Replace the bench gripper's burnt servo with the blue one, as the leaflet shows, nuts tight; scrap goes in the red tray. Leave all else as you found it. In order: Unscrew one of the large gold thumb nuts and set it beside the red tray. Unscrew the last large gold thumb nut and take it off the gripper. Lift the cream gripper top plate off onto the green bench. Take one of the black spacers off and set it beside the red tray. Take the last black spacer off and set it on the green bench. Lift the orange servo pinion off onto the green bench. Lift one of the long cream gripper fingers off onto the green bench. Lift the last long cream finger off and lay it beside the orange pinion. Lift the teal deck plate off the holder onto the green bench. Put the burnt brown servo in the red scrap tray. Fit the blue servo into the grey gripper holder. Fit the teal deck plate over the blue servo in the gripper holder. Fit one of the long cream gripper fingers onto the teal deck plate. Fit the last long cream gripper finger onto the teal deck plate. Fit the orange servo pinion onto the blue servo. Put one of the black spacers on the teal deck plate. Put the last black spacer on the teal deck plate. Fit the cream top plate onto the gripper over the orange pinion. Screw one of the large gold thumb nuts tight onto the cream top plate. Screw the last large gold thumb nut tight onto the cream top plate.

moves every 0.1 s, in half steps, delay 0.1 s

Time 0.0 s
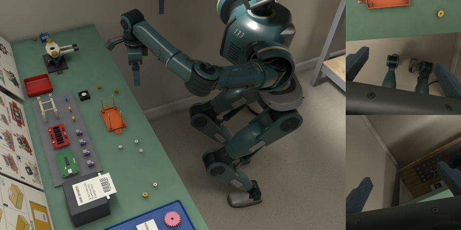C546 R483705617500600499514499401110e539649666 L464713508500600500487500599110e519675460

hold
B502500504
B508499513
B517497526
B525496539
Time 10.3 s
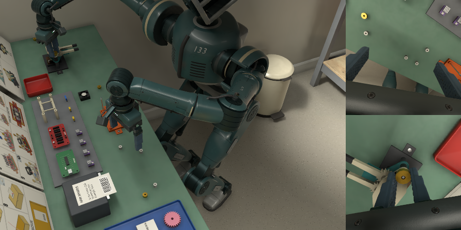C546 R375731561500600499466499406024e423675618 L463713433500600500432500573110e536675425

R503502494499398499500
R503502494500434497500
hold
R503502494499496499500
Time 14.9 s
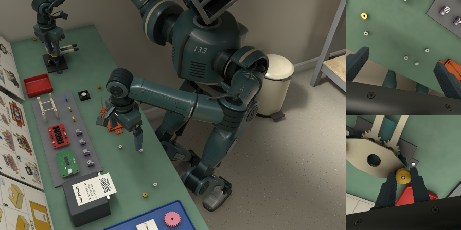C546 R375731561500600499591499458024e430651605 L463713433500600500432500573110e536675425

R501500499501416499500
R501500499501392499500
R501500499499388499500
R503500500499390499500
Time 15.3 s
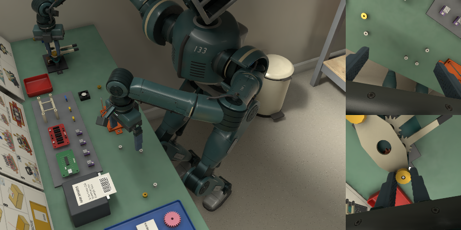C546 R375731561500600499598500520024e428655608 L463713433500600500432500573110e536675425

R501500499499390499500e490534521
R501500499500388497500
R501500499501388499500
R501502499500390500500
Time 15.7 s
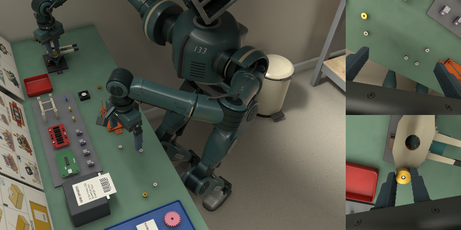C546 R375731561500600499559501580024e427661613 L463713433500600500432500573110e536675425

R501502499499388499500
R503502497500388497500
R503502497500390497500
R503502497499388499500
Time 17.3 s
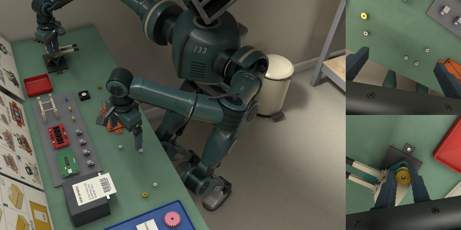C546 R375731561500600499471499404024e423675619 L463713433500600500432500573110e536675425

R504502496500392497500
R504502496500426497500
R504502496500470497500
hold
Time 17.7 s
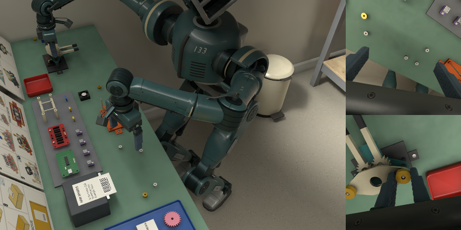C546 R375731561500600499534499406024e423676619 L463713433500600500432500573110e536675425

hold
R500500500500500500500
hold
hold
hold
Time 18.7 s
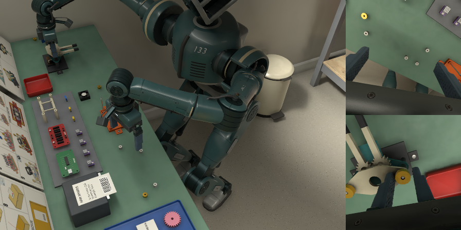C546 R375731561500600499535499407031e423676619 L463713433500600500432500573110e536675425

R500500500500530500500
R501502499500576500500
R500502497500604500500
R501500499500612500500
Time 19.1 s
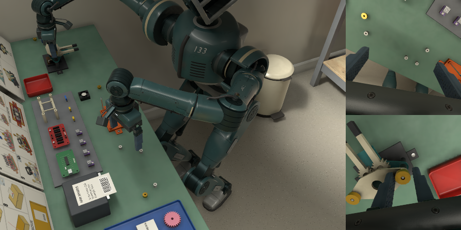C546 R375731561500600499519499402031e423675619 L463713433500600500432500573110e536675425

R500498500500612500500e501494499
R500500500500610500500
R500502500500610500500
R500500500500612500500
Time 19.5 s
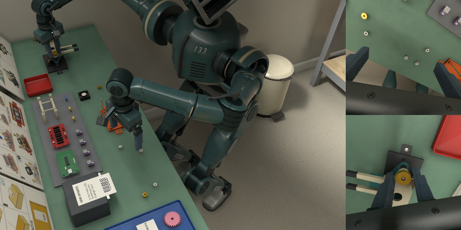C546 R375731561501600499432500427031e423673618 L463713433500600500432500573110e536675425

R500500500500612500500
R499498501501612501500
R501500501501612501500e503490497
R500500500499610501500
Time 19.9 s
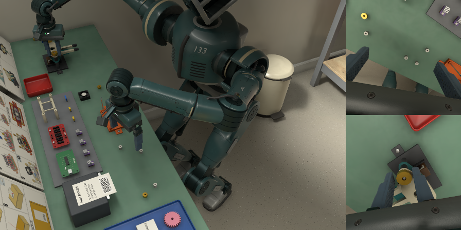C546 R375731561501600499400501503031e424670617 L463713433500600500432500573110e536675425

R499500501499610501500
R500498500500610500500
R500500500500610500500
R500500500500612500500
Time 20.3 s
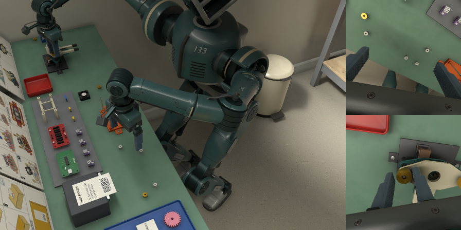C546 R375731561501600498436502576031e425667616 L463713433500600500432500573110e536675425

R500500500500612500500e505482490
R500500500500610500500
R499500501501612501500
R500498500501612501500
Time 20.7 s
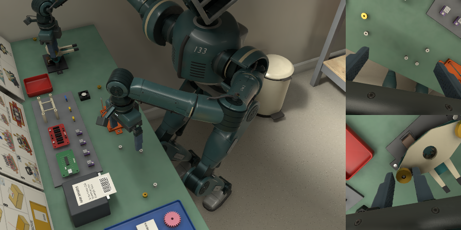C546 R375731561501600498514502599031e426662614 L463713433500600500432500573110e536675425

R500498500500612500500
R500500500500612500500
R500500500500610500500
R501500501500610500500e508474479
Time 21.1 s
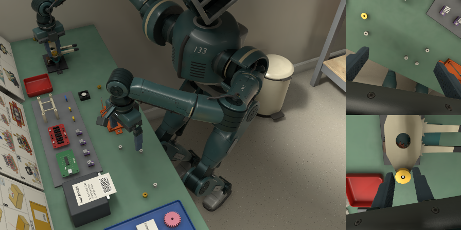C546 R375731561500600499584500554031e428655609 L463713433500600500432500573110e536675425

R500498500500610500500
R500500500500610500481
R499500501500582500500
R499500501500536500500
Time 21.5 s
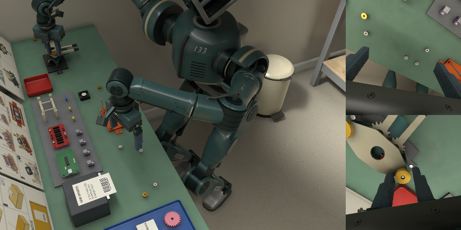C546 R375731561501600499596499473030e430649603 L463713433500600500432500573110e536675425

R500498500
hold
R500498500500470500500
R500500500500424500500
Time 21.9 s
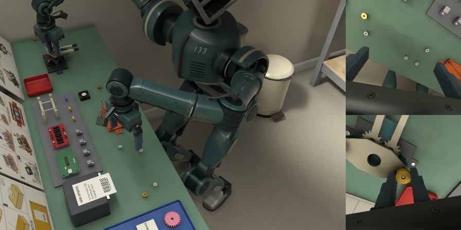C546 R375731561501600499591499458024e431648602 L463713433500600500432500573110e536675425

R501500499500398500500
R501500499500390500500
R501500499499388499500
R501500499499388499500
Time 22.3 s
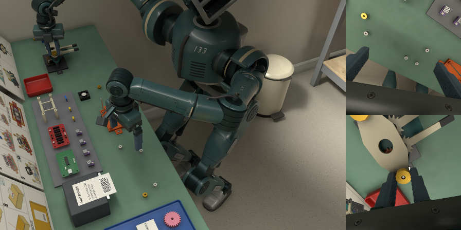C546 R375731561500600499597500525024e429653607 L463713433500600500432500573110e536675425

R501500499499390499500
R501500499501388499500e491534522
R501500499501388499500
R501500499500388497500
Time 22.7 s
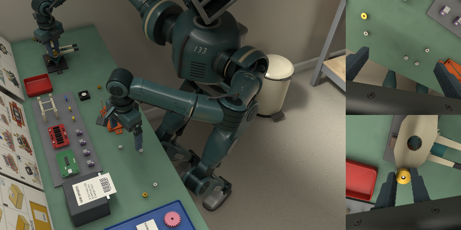C546 R375731561500600499545501589024e427660612 L463713433500600500432500573110e536675425

R503500497499388499500
R503500497499390499500
R503500497499388499500
R503500497499388499500
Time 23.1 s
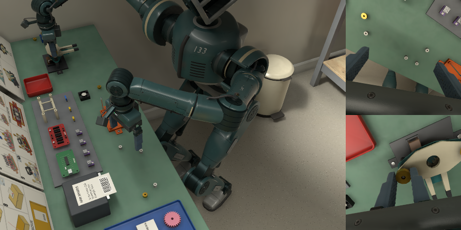C546 R375731561500600499474501596024e425665615 L463713433500600500432500573110e536675425

R503500497499388499500
R503502497499388499500
R503502497500390497500
R503502497500388497500
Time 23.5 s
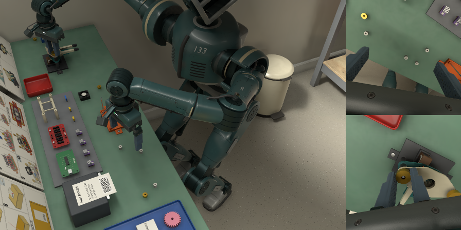C546 R375730561500600499410501544024e425669617 L463713433500600500432500573110e536675425

R503502497499388499500
R503502497499388499500
R503502497499388499500e496516504
R503502497500390497500
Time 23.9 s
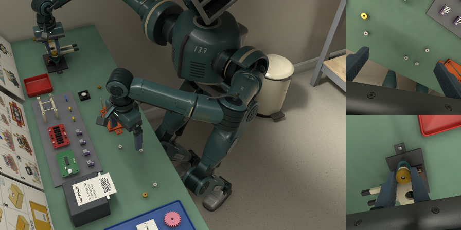C546 R375730561500600499412499452024e424672618 L463713433500600500432500573110e536675425

R503502497500390497500
R503502497500388497500
R503502497500388497500
R502502496499390499500e496514501
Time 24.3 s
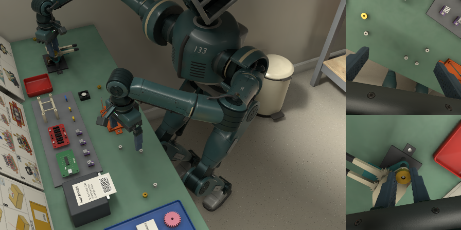C546 R375730561500600499467499406023e423674618 L463713433500600500432500573110e536675425

R502502496499418499500
R502502496499462499500
hold
hold
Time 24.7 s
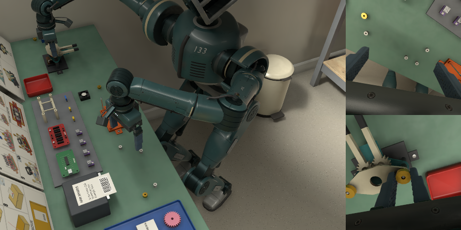C546 R375730561500600499535499406023e423676619 L463713433500600500432500573110e536675425

R500500500500500500500
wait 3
R499500499500500500510
R500500500500500500508
R500500500
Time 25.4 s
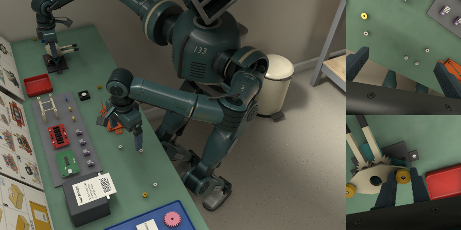C546 R375730561500600499536499407027e423676619 L463713433500600500432500573110e536675425

hold
R500500500500506500500
R501500499500544500500
R502500496500588500500
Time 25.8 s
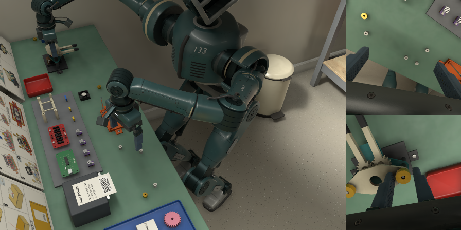C546 R375730561500600499534499406031e423676619 L463713433500600500432500573110e536675425

R502502496500608500500
R501502499500612500500
R501500501500614500500e501494499
R500498500500614500500
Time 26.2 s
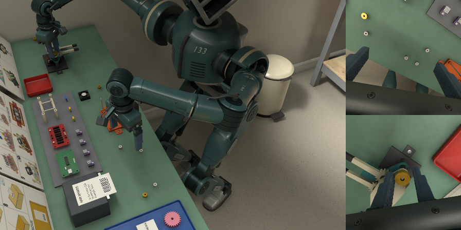C546 R375731561501600499471499404031e423673618 L463713433500600500432500573110e536675425

R499500501500614500500
R500500500500612500500
R500500500500612500500e503494500
R500500500501614501500
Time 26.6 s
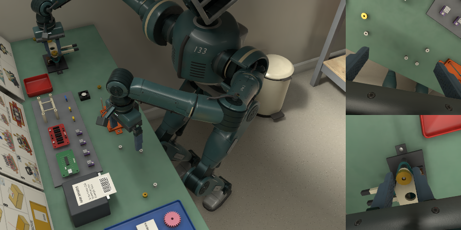C546 R375730561501600499409500459031e424671617 L463713433500600500432500573110e536675425

R500500503501612501500
R500498500500612500500
R500500500500612500500
R500500500500612500500
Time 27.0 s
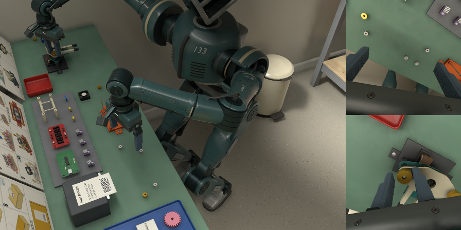C546 R375730561501600499415501552031e425668616 L463713433500600500432500573110e536675425

R500500500501612501500
R500500500501614501500e506484494
R500500500500614500500
R499500501500612500500
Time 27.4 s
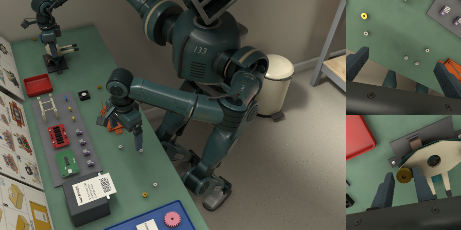C546 R375730560501600499483501599031e426664614 L463713433500600500432500573110e536675425

R499498501501612501500
R500498500501612501500
R500498500499614501500
R500500500499606501481
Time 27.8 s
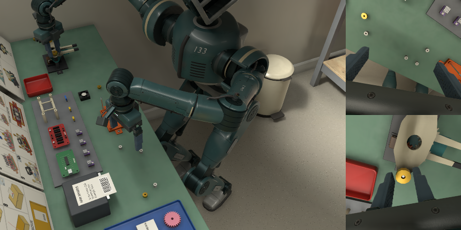C546 R375730561501600499564500577031e428658611 L463713433500600500432500573110e536675425

R500500500500570500500
R500500500501526499500
hold
R501500501500494500500
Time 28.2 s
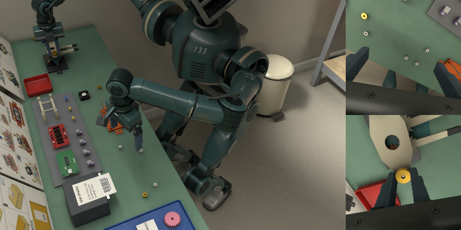C546 R375730561501600499594500534023e429654608 L463713433500600500432500573110e536675425

R501500501500456500500
R501500501501414499500
R501500499501394499500
R501500499499388499500
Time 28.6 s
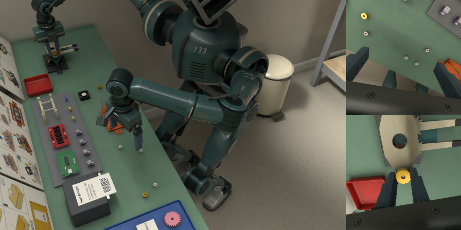C546 R375730561500600499578500562022e428656610 L463713433500600500432500573110e536675425

R501500499499390499500
R501500499500390497500
R501502499501390499500
R501502499500390500500
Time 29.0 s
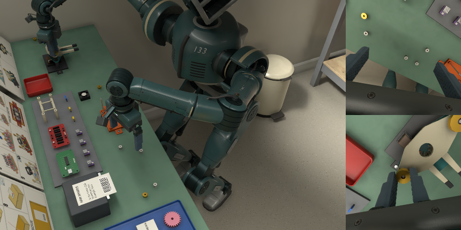C546 R375730561500600499516501599022e426662614 L463713433500600500432500573110e536675425

R501502499499390499500
R503502497499388499500
R503502497499390499500e493526510
R503502497500390497500
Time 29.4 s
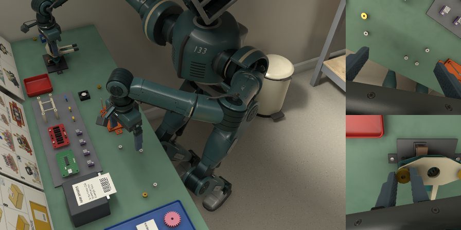C546 R375730561500600499430501571022e425667616 L463713433500600500432500573110e536675425

R503502497500388497500
R503502497499388499500
R503502497499390499500
R503502497499390499500
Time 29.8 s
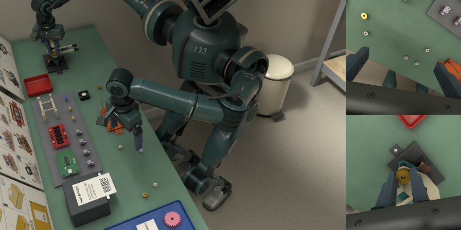C546 R375730561500600499400500495022e424671617 L463713433500600500432500573110e536675425

R503502497499388499500
R503502497500390497500
R503502497500390497500e496514501
R503500497499394499500
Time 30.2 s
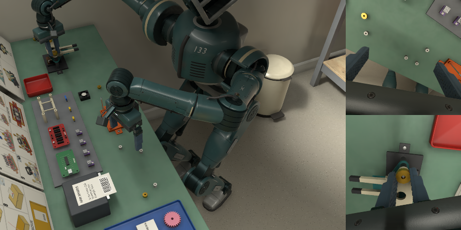C546 R375730561500600499429499430022e424673618 L463713433500600500432500573110e536675425

R503496497499432499500
R503492497
R503490497499496499500
hold
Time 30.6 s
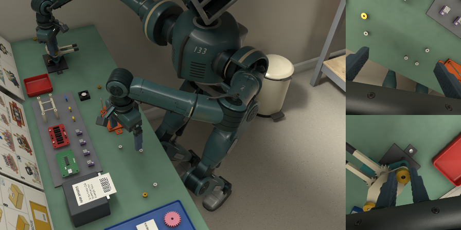C546 R375729561500600499483499401022e423675618 L463713433500600500432500573110e536675425

hold
hold
R503474492500512500500
R506458486500528500500
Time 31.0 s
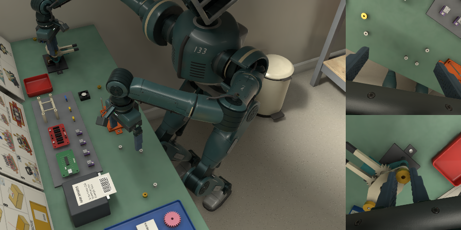C546 R375729561500600499483499402022e423674618 L463713433500600500432500573110e536675425

R509474475500556500500
R511508468500582500500
R512524464500592500500
R512526464500594503500e492486477
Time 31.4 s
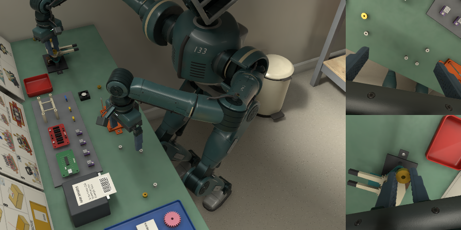C546 R377726555501600499439500421022e423669615 L463713433500600500432500573110e536675425

R512526464500594503500
R512528464499596501500
R512526464500594500500
R514526462500594500500
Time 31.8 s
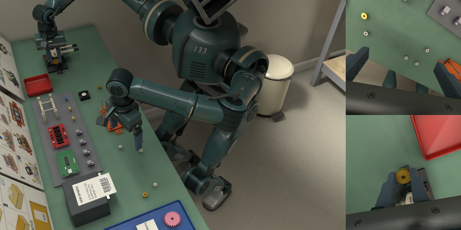C546 R380732547500600500402500480022e422665609 L463713433500600500432500573110e536675425

R512532464499594501500
R512538466499590501500
R509556475499568501500
R506566483499540501500
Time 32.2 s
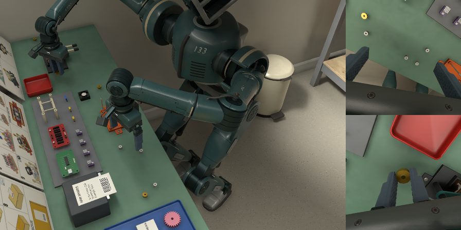C546 R382738540501600500409501540022e421660600 L463713433500600500432500573110e536675425

R503554494499518499500
R501532499
R500514500499500501500
hold
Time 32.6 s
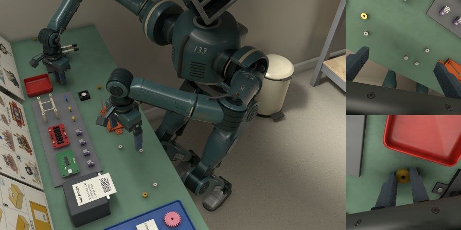C546 R383749538501600499418501557022e418662595 L463713433500600500432500573110e536675425

hold
R500504500501500499510
R500504500500500500509
hold
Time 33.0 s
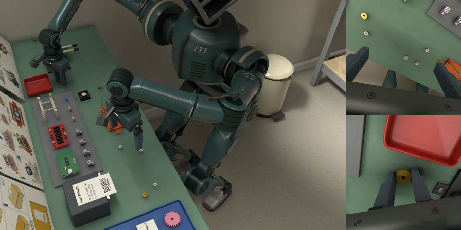C546 R383750538501600499418501557031e418662595 L463713433500600500432500573110e536675425

R500498500500500500500
R500494500
R500472500
R497446503500504500500
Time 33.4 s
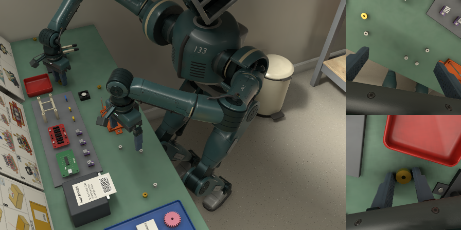C546 R383749538500600499418501557031e418662595 L463713433500600500432500573110e536675425

R494424514500524500500e519482523
R488418528500548500500
R483438541500570500500
R480464549501586501500
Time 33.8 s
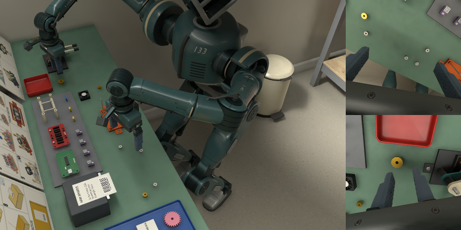C546 R382735541500600499430501571031e422658600 L463713433500600500432500573110e536675425

R479478553501592501500
R477478555501594501500
R477478555501594501500
R477478555501594501500
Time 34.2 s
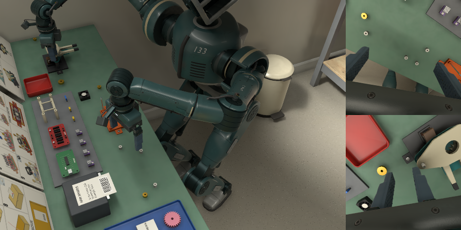C546 R377728554500600499499501600031e427654605 L463713433500600500432500573110e536675425

R479478553500594500500
R479478553500594500500
R479478553501594501500
R479478553501594501500
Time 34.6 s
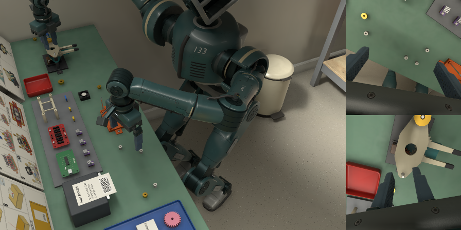C546 R372724564501600499558500582031e431650606 L463713433500600500432500573110e536675425

R479478553500592503500e508496509
R479480553499592501500e504504516
R479484553500594500500e504498504
R480490549500590500500
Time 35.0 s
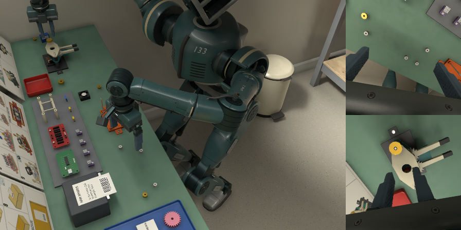C546 R367719577500600499599500515031e433649608 L463713433500600500432500573110e536675425

R485518539500572500500
R489546527501548501500
R494546514501524501500
R500528506
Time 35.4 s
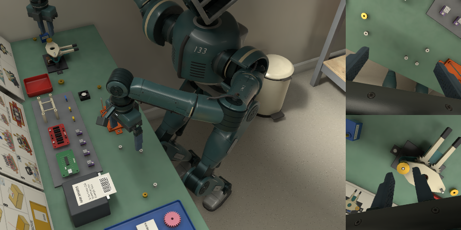C546 R364724584501600499594499467031e433649607 L463713433500600500432500573110e536675425

R501512501
R500504500
R500500500500500500500
R500500500
R499502499
